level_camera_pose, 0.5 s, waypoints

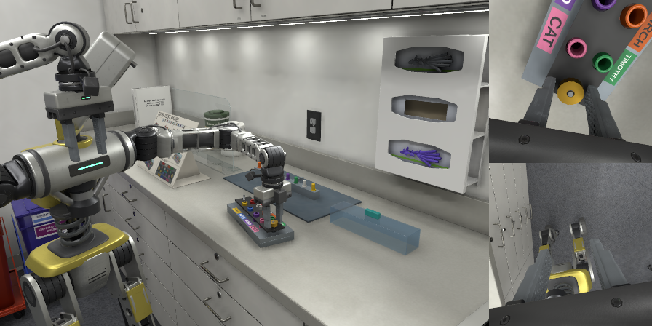R -314 204 740, 0 100 0, -63 0 -77, 47. L 68 545 1089, 0 100 0, 80 0 60, 36. Base. Camera 610, -1 31 95, 100 4 0
R421551435500600500437500423047 L517636522500600500580500560036 B500500500

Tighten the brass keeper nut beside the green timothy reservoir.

L517636522500600500499500600036
